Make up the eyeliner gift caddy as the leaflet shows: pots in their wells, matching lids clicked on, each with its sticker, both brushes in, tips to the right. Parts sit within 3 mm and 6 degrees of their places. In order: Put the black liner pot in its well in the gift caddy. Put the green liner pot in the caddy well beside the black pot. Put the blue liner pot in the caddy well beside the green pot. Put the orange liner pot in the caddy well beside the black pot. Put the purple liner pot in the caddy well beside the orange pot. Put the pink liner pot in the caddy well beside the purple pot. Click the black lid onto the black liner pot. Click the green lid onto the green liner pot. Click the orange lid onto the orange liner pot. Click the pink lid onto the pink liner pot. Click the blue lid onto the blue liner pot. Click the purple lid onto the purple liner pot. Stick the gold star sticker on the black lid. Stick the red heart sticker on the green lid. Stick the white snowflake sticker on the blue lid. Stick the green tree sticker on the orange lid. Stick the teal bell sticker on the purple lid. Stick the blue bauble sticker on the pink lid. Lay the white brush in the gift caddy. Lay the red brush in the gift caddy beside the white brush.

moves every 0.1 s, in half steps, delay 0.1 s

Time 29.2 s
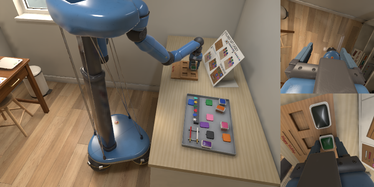C542 R608740592500600500598500481052e544686545 L412721672495596528599508490094e426710590

R508470463
R515476428
R521486398500502500500
R526494383
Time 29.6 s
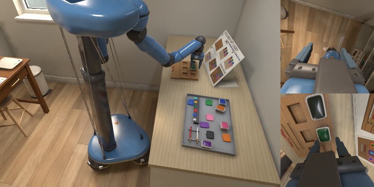C542 R610734584500600500598500481055e544688540 L412722672495596528599508490094e426710590

R530500376500502500500
R532500378
R534500378
R536500379
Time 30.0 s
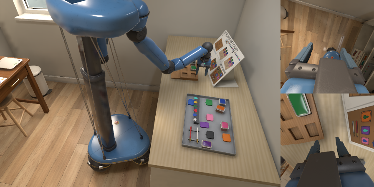C542 R616734558500600501598500480055e544693528 L412721672495596528599508490094e426710590

R537500379500502500500
R539500380
R541500380498502500500
R541500382
